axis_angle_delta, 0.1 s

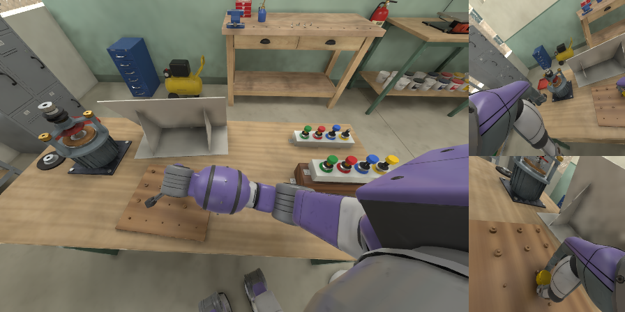R 471 52 29, 0 0 -100, 99 14 0, 14, tips 15 26 124, 15 65 125, 6 44 71, -10 40 64. L 339 382 429, 0 0 -100, -100 0 0, 96, tips 15 12 123, 21 -106 124, 4 -106 125, -12 -107 122. Base. Head -24 53. Camera 146 -30 566, 55 -25 -80, -41 -91 0

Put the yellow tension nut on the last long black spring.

right position: 0.0 0.0 0.4; rotation: 0.20 -0.06 -0.98 0.1; gripper: 0.0; thumb: 0.1 1.4 -0.4; index: 0.2 -1.3 -0.4; middle: 0.0 0.0 -0.3; ring: 0.0 0.0 -0.3
base: 0.0 0.0 0.0
head: -0.1 0.0
